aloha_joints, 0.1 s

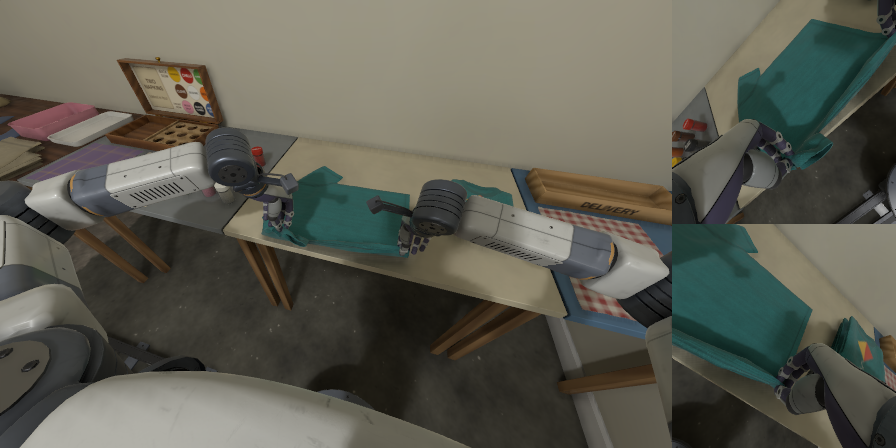R joints 77 31 -83 116 54 -92 81, 485 -53 49, -19 -1 -98, 98 1 -19, 0, tips 17 43 123, 22 57 125, 4 56 125, -12 52 122, -28 54 109. L joints 74 69 -70 128 72 -84 50, 437 254 94, -27 3 -96, -95 13 28, 0, tips 17 -47 121, 25 -57 125, 4 -54 124, -12 -50 122, -28 -52 109. Torso joints 602. Base. Camera 125 21 512, 64 18 -74, 27 -96 0
[1.287, 1.196, -1.222, 2.228, 1.262, -1.463, 0.875, 0.00, 0.017, -0.047, 0.121, 0.025, -0.057, 0.125, 0.004, -0.054, 0.124, -0.012, -0.050, 0.122, -0.028, -0.052, 0.109, 1.339, 0.540, -1.446, 2.017, 0.943, -1.601, 1.421, 0.00, 0.017, 0.043, 0.123, 0.022, 0.057, 0.125, 0.004, 0.056, 0.125, -0.012, 0.052, 0.122, -0.028, 0.054, 0.109, 0.602, 0.000, 0.000, 0.000]

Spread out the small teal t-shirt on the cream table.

[1.319, 1.133, -1.213, 2.131, 1.311, -1.523, 0.847, 0.00, 0.019, -0.070, 0.109, 0.020, -0.040, 0.118, 0.005, -0.046, 0.120, -0.012, -0.050, 0.122, -0.028, -0.052, 0.109, 1.348, 0.525, -1.422, 1.946, 1.025, -1.603, 1.364, 0.00, 0.019, 0.070, 0.108, 0.020, 0.040, 0.118, 0.005, 0.047, 0.121, -0.012, 0.052, 0.122, -0.028, 0.054, 0.109, 0.602, 0.000, 0.000, 0.000]
